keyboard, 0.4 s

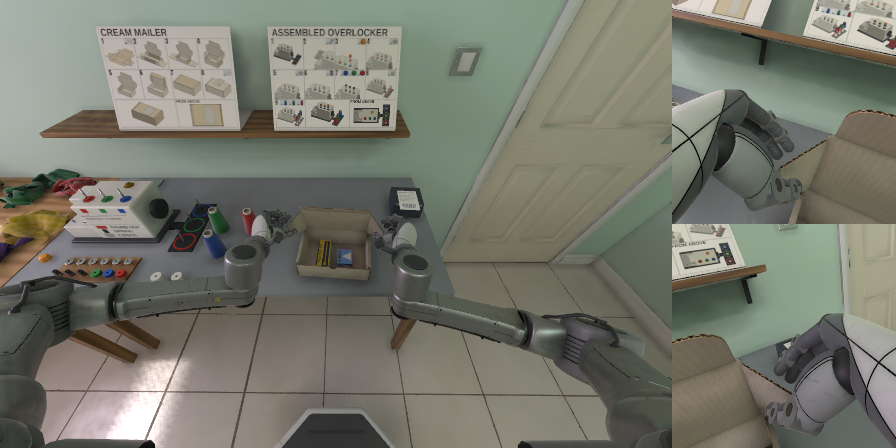R 136 521 481, -43 61 66, 69 -25 68, 31, tips 15 27 134, 25 74 135, 7 74 135, -12 75 131. L -143 522 500, 54 61 58, 57 24 -78, 31, tips 15 -27 134, 24 -74 136, 6 -75 135, -11 -75 132. Base. Head 0 46. Camera 1448, 0 72 69, 100 0 0

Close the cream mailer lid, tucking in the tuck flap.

R> a3 f5 w5 ring 0 -1 -1 L> d5 f4 w4 x1 index 0 1 0 ring 0 1 0
